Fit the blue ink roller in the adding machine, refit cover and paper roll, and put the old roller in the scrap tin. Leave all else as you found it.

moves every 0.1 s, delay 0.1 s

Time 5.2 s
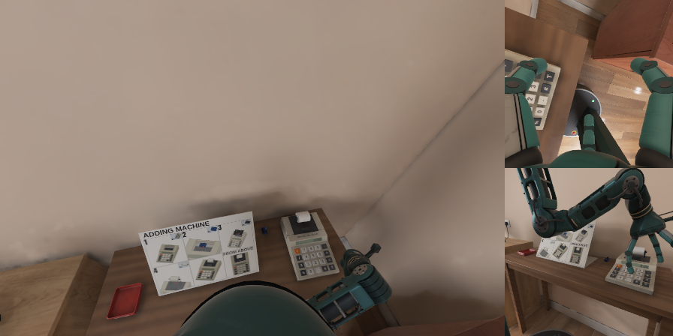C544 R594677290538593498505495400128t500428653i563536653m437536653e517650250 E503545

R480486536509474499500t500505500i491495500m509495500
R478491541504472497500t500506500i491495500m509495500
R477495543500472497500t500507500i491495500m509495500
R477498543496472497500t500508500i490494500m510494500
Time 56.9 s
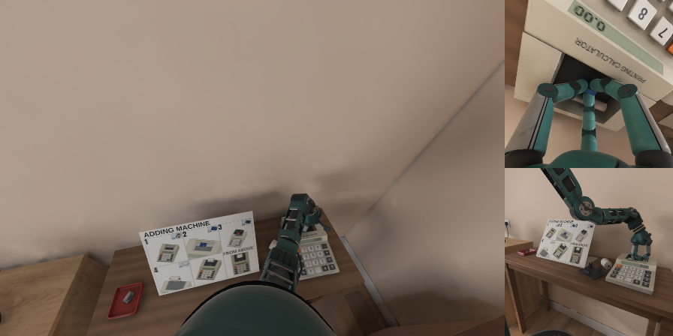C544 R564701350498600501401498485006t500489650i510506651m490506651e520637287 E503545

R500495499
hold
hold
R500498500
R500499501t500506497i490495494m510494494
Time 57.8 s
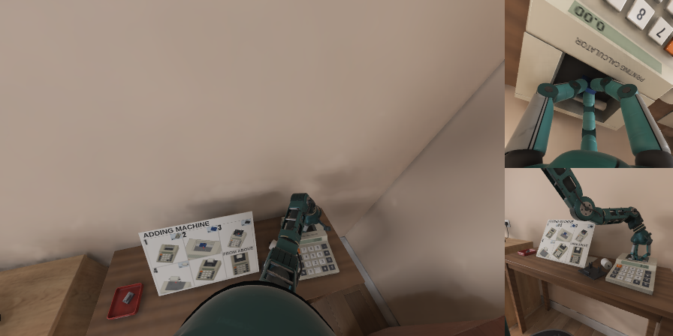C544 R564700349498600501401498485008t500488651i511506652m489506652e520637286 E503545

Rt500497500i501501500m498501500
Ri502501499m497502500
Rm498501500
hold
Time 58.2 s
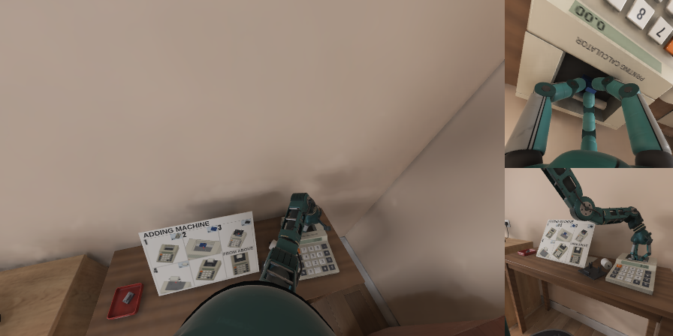C544 R564700350498600501401498485014t500485651i513507652m487508652e520637286 E503545

Rt500499500i502501500
hold
Ri503502501m499500500
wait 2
R500494499i503502501
R499486499t500497500i506503501m497502500
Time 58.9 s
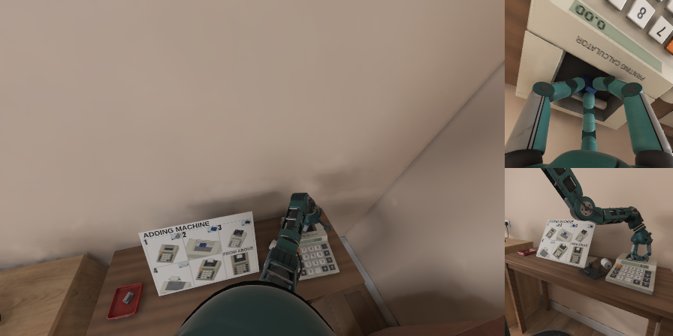C544 R564699349498600501401498485017t500484651i515509652m485509652e520637286 E503545

R499483499501503500500t500491501i509505501m493504500
R498484498501507499500t500491501i506504500m493504500
R497486495504514498500
R495488491507521496500
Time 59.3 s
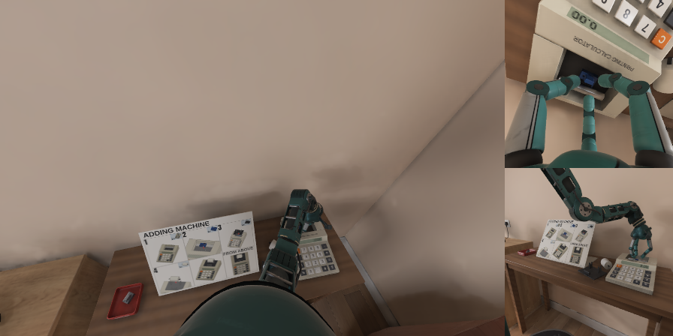C544 R563693349499600503400500492033t500475652i522513652m479512652e519638286 E503545

R493491487510525496500t500499500
R492492486512526496500
R491493485513526497500
R491494485513526499500
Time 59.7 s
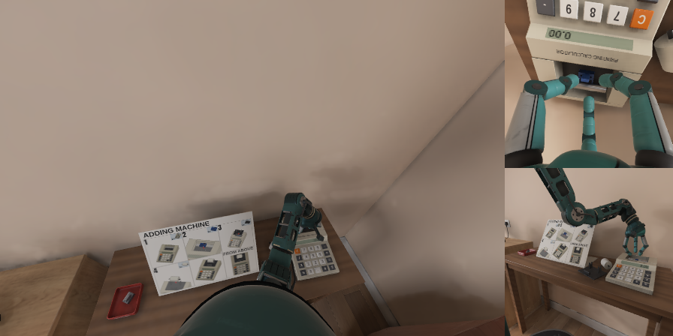C544 R560688344509598518405503529036t500474652i523513652m478513652e515643279 E503545

R492495485513525500500
R492496485514525501500
R491497485515524502500
R491497485515524503500
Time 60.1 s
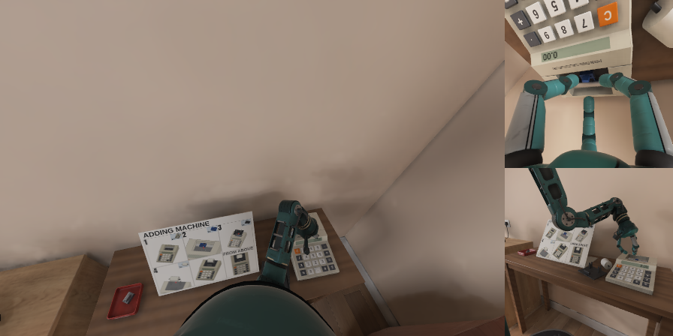C544 R556686337520591535425491566036t500474652i523513652m478513652e509648268 E503545

R491498485515524504500
R491499486516524506500
R491501486516523508500
R491501486515523509500
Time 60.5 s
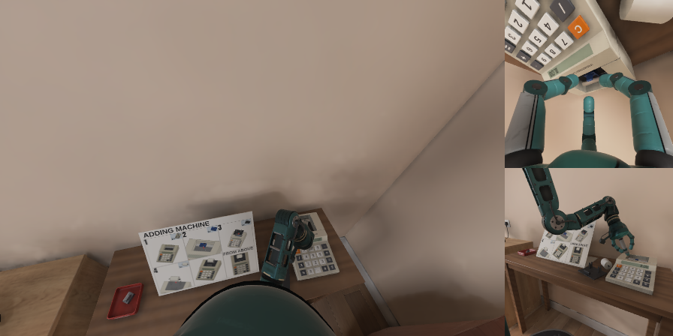C544 R553685331527584546451471582036t500474652i523513652m478513652e507650261 E503545

R491501486515522510500
R491502487515522511500
R490503487514522512500
R490503488514522513500
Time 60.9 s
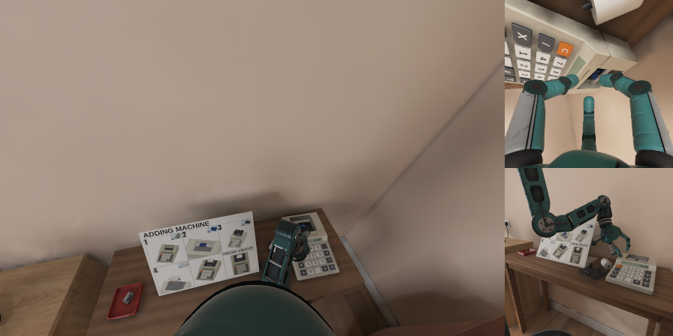C544 R548686325533577555490445583036t500474652i523513652m478513652e503652250 E503545

R491503488513522515500
R491503488512521516500
R491503489511521516500
R490503489510522516500
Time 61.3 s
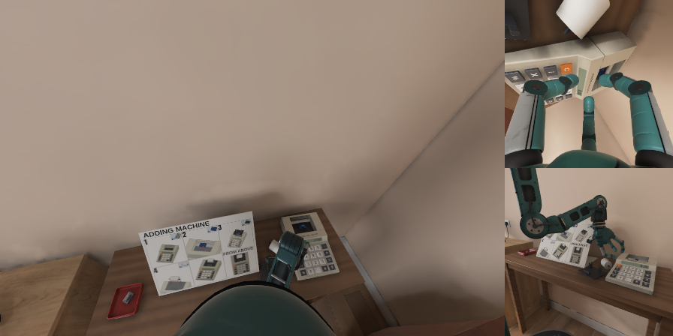C544 R545687320534574558525433570036t500474652i523513652m478513652e501652244 E503545

R490503489508522517500
R491503490507522518500
R491503490506521518500
R491503490505522518500
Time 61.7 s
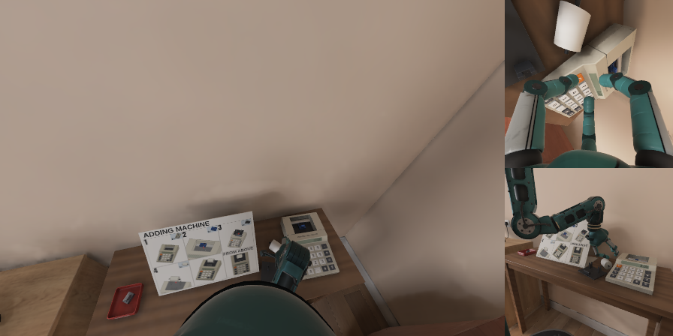C544 R541688316534576555562438547036t500474652i523513652m478513652e498652239 E503545

R491503490503522518500
R491503490501522518500
R491503489499522518500
R491503489498523518500
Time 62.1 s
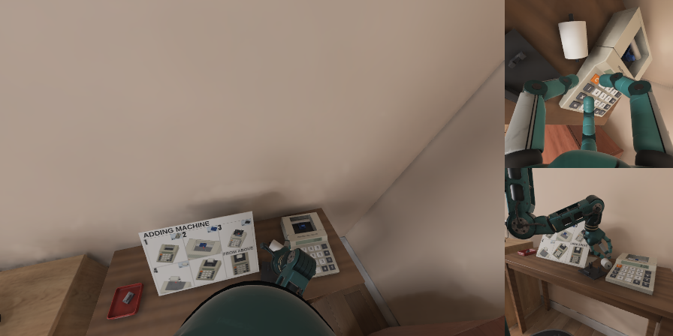C544 R536690311530583547588457520036t500474652i523513652m478513652e496652237 E503545

R491504488496523518500
R491504487494523517500
R491504487493523516500
R491505486491522515500
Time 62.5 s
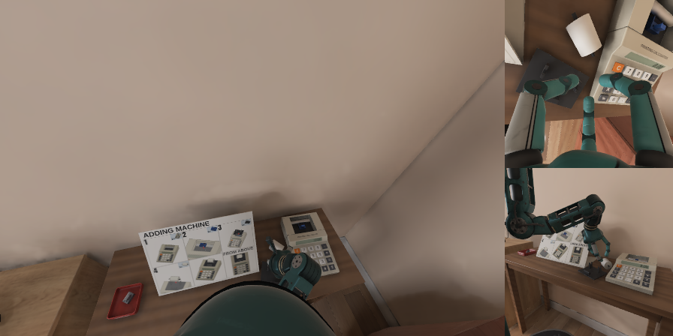C544 R532692305520593530598484485036t500474652i523513652m478513652e495652237 E503545

R491506485489522515500
R491506484488522514500
R491507483488522512500
R491508483489520510500
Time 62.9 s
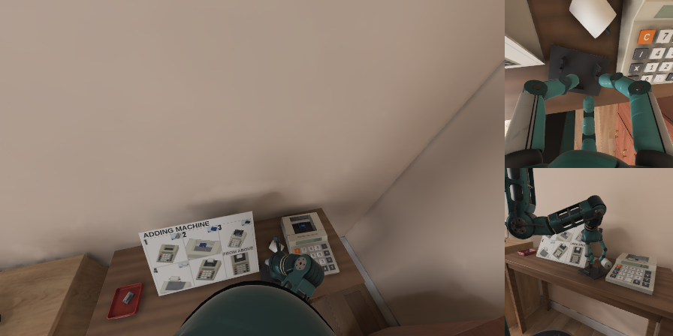C544 R528694298508599511591498458036t500474652i523513652m478513652e495652237 E503545

R492508485492515506500
R493507489495511503500
R497503494
R499501498
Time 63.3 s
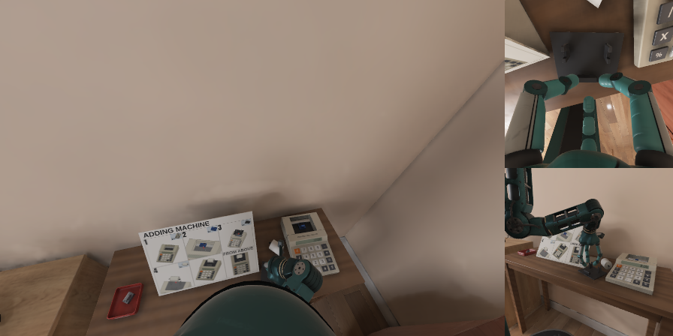C544 R524697292500600500580500440036t500474652i523513652m478513652e493652235 E503545

R500500500500500500500
hold
R500501500
R499508501
R499515501
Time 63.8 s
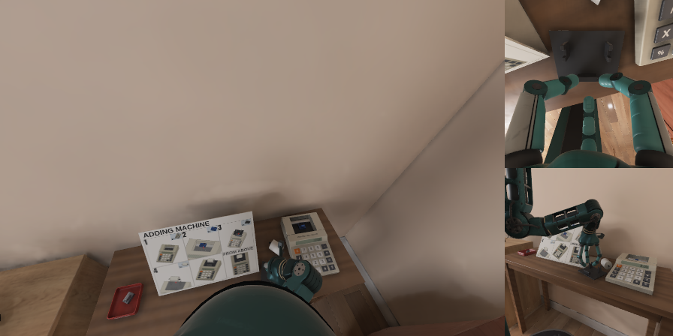C544 R524698292500600500580500440036t500474652i523513652m478513652e492652235 E503545

R499518500
R499518500
R499517500
R500514500500500500500
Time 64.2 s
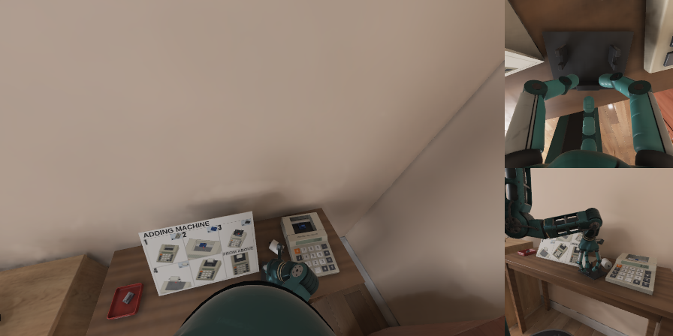C544 R524707292500600500580500440036t500474652i523513652m478513652e492651234 E503545

R500508500
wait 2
Rt500503500i498499500m502499500
Rt500505500i496498500m504498500
hold
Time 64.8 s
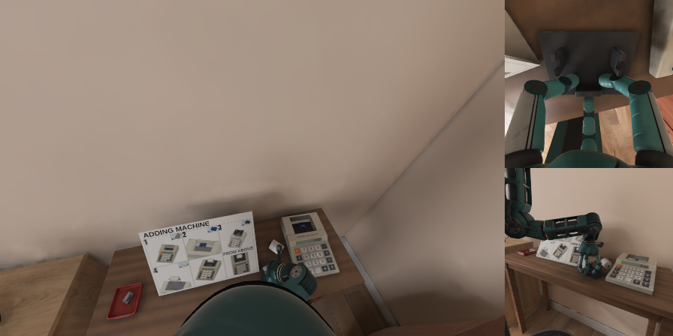C544 R524709292500600500580500440035t500474652i522513652m478513652e492651234 E503545

Rt500505500i496498500m504498500
Rt500505500i496498500m504498500
Rt500505500i496498500m504498500
Rt500505500i496498500m504498500
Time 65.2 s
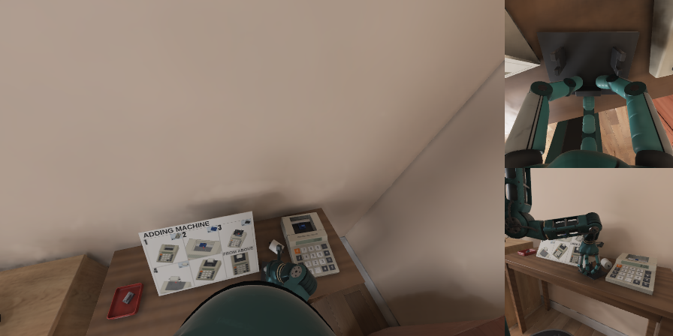C544 R524709292500600500580500440024t500481652i518510652m482510652e492651234 E503545

Rt500505500i496498500m504498500
Rt500499500i496498500m499500500
Rt500499500i495497500
Ri495497500
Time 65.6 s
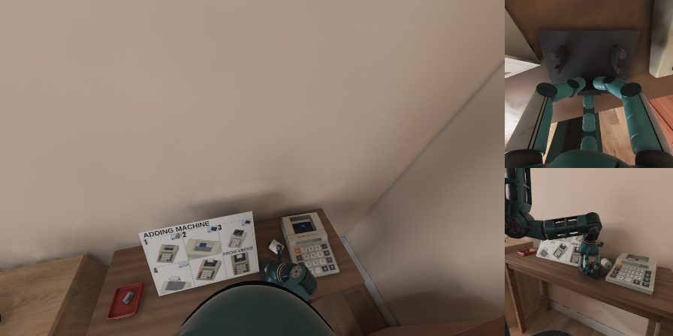C544 R524709292500600500580500440017t500484653i514508653m484509653e492651234 E503545

Ri495497500
Rt500505498i495497497m506497498
Rt500513494i485492490m516491492
Rt500519489i477487482m525486484
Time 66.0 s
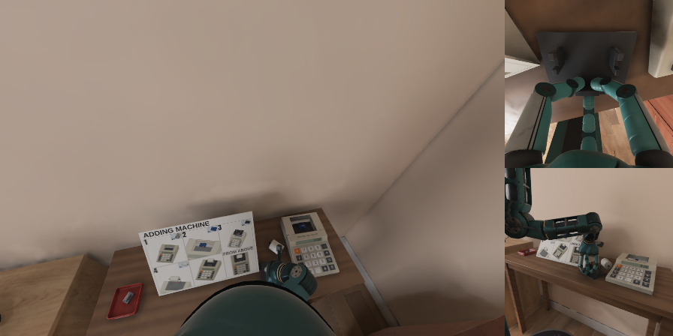C544 R524709292500600500580500440015t500485652i510506653m483510653e492651234 E503545

Rt500518489i476486481m527485482
Rt500515492i477487483m527484482
Rt500514492
hold
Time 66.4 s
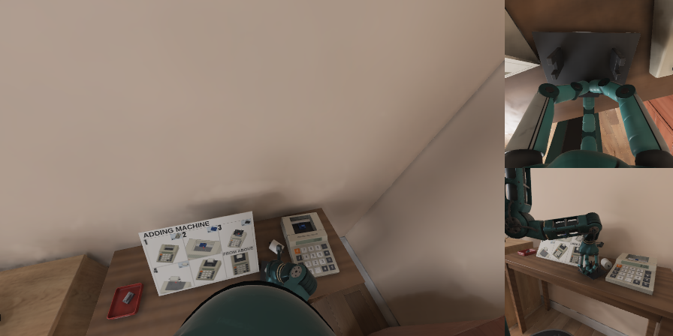C544 R524709292500600500580500440007t500492649i507504650m484509652e492651234 E503545

hold
R501493500502499500500
R501486499504498501500
R502482497508496501500
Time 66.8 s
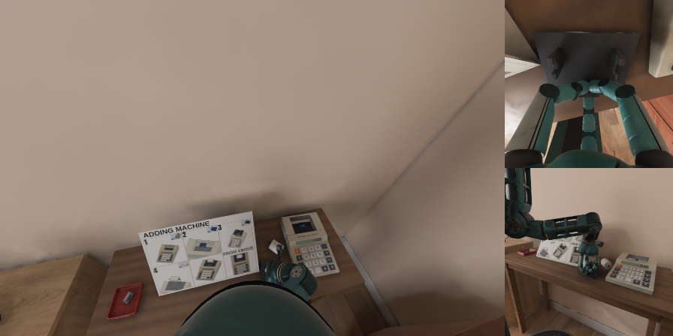C544 R524708292500600501580500440006t500493649i507504650m484509652e492651234 E503545

R504479496512493501500
R507474498512493498500
R510470503509494495500
R513470510507497491500
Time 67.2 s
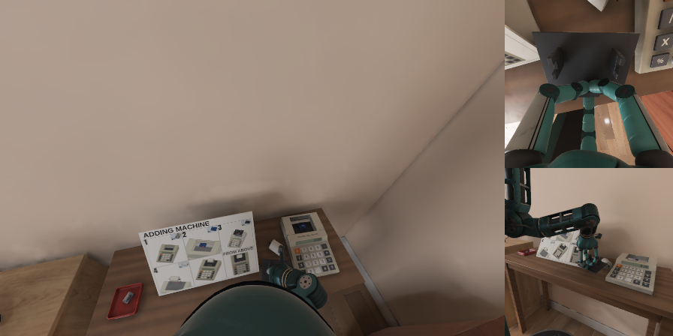C544 R526698291500599516585509448006t500493649i507504650m484509652e488651234 E503545

R516473517508499488500
R518479523510499489500
R520485528511498491500
R524489534506497493500
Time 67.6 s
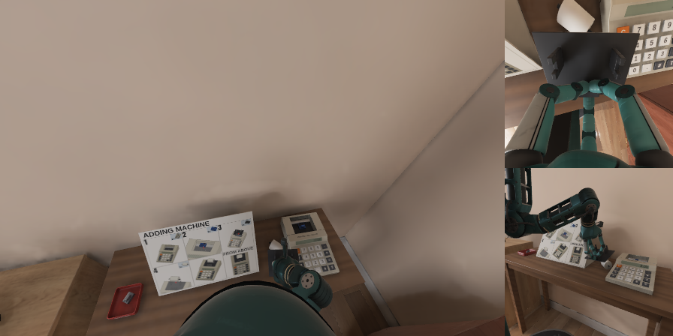C544 R533686298514595529587502452006t500493649i507504650m484509652e490651235 E503545

R528492540500497495500
R529496543497497498500
R529498543495496501500
R526501539491496504500
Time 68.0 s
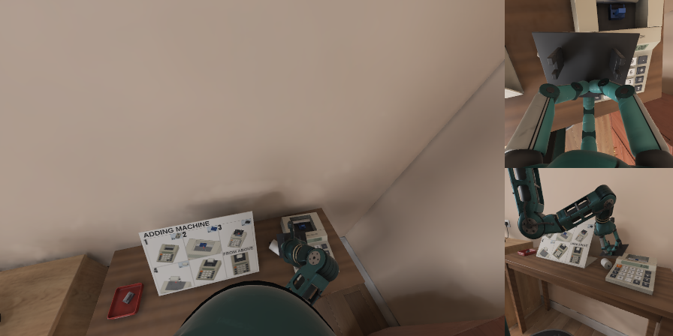C544 R544683315519593532590497456006t500493649i507504650m484509652e504652246 E503545

R523502535487497507500
R521504532486497509500
R521505532486498509500
R521507531487498507500
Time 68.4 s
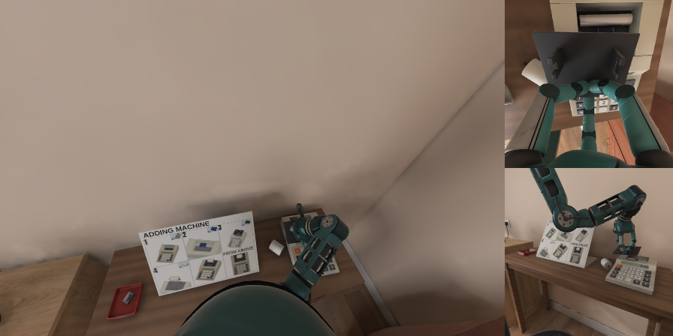C544 R555684331509598516592498461006t500493649i507504650m484509652e523645268 E503545

R519508530490498505500
R514507522494499503500
R509505514497499501500
R505503506
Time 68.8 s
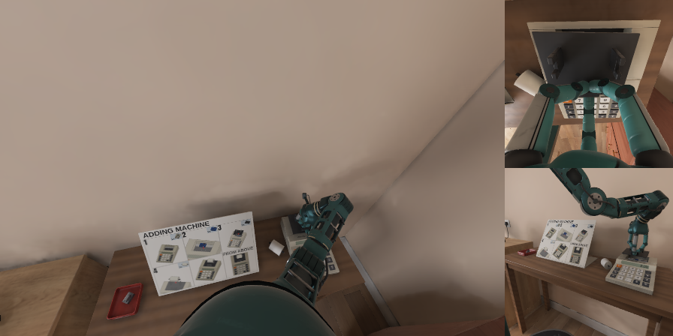C544 R563688343500600500593500463006t500493649i507504650m484509652e537629287 E503545

hold
hold
hold
R500502501497499500500
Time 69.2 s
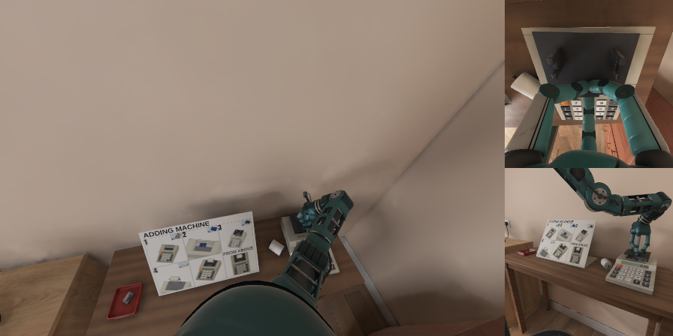C544 R564688344500600499593500464006t500493649i507504650m484509652e538629288 E503545

R501504502494499500500
R502504502493499500500
R501504501493498500500
R500505501
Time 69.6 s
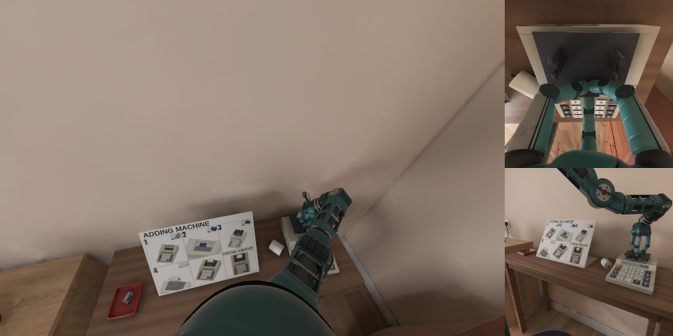C544 R564690345500600492594497465006t500493649i507504650m484509652e540624292 E503545

R500506501
R501504501500500500500
R502502502
R502503502503500499500
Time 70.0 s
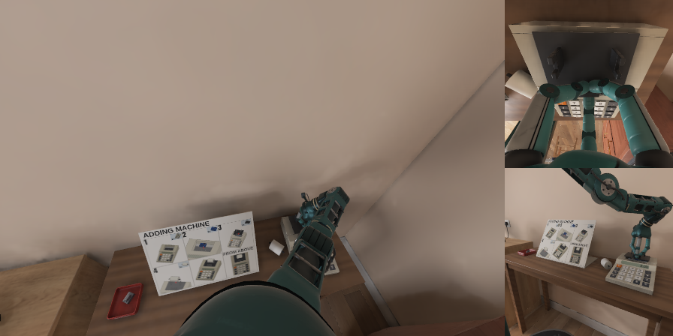C544 R565692345500599489594496467006t500493649i507504650m484509652e541620295 E503545

R500504499506500497500
hold
hold
hold
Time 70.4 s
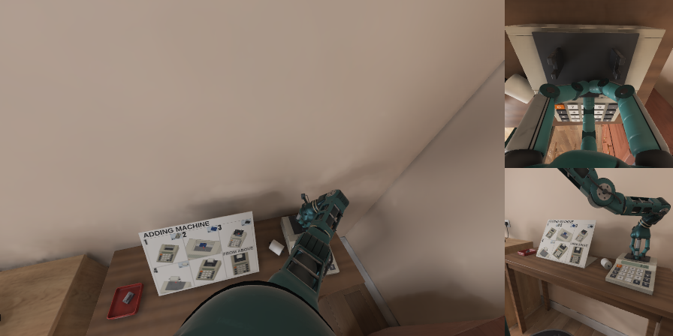C544 R565693345503600494594495466006t500493649i506504650m484510652e539625292 E503545

R500501500
hold
hold
R500503501498500500500
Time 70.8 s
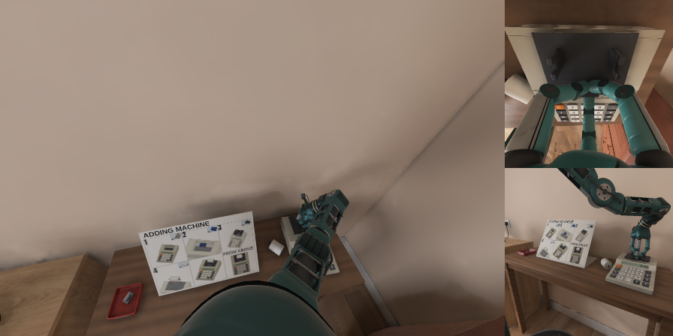C544 R565693345503600494594495466006t500493649i506504650m483510652e539625292 E503545

R500505501495500499500
R500507501494500499500
R500510501493500499500
R500512500493500499500
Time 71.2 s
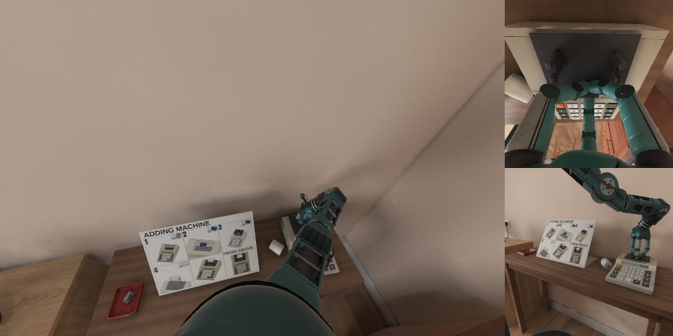C544 R565694346504599486594491467006t500494648i506503649m483510653e542618298 E503545

R499513498494500499500
Re507478513
R499513497496500500500
hold
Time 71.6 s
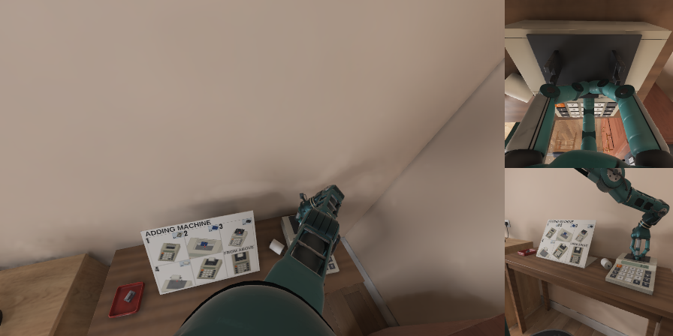C544 R566695348505599484594490467005t500494648i506503649m482510653e545610304 E503545

hold
hold
R499512498496500500500e498505499
R500511499498500501500e494518490
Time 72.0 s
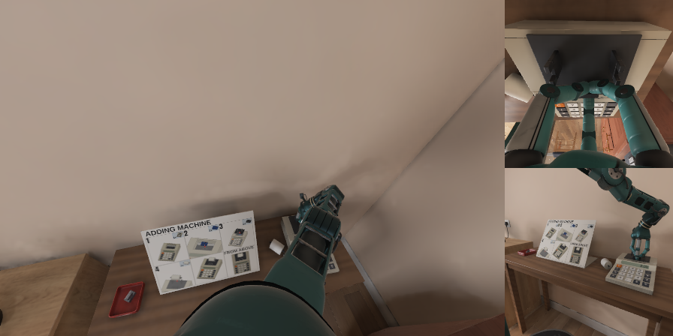C544 R566695348505599484594490467005t500494648i505503649m482510653e546608305 E503545

R500508499501500501500e490532482
R500504498503500501500e490530481
R500501498504500501500
R500498498505500501500
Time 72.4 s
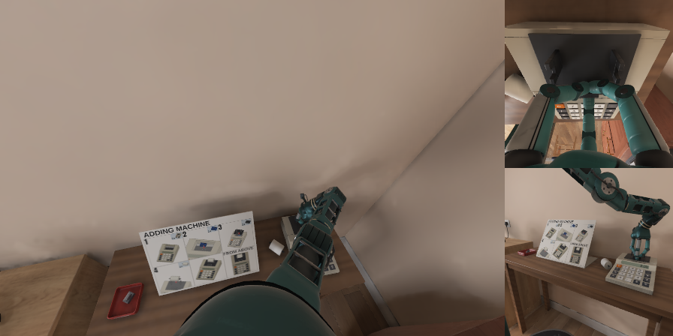C544 R565694345504599489594493466005t500494648i506503650m483510653e540622294 E503545

R500496498505500501500
R500496499503500501500
hold
hold
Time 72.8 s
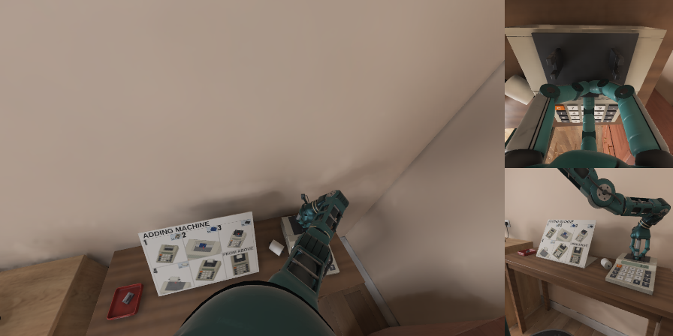C544 R564694345502600494594496466005t500494649i506503650m483510653e539625291 E503545

R500498499
R500499499t500512493i480488484
R500500499t500505496i487493490m521488488
Rt500492501i502501498m507496496
Rt500483504i514508502m497502500
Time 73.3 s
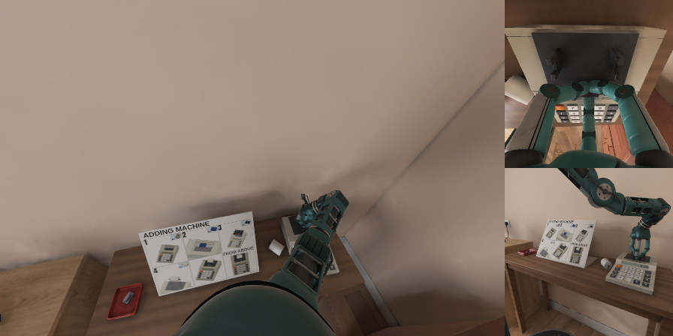C544 R565694345502600494594496466006t500493649i506504650m483510653e539625291 E503545

Rt500482504i516509503m496503500
Rt500487503i515509503m495503500
Ri506504501m497502500
Rt500495501i501501500m499500500
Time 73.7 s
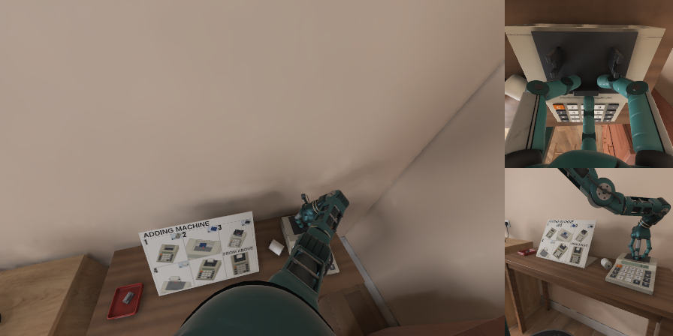C544 R565694345503600494594496466033t500476652i522513652m478512652e539625292 E503545

Rt500496501
Rt500498501m501499500
Rt500505498i493496497m507496497
Rt500510496i487493494m513493494
Rt500500501i501500501m499501501
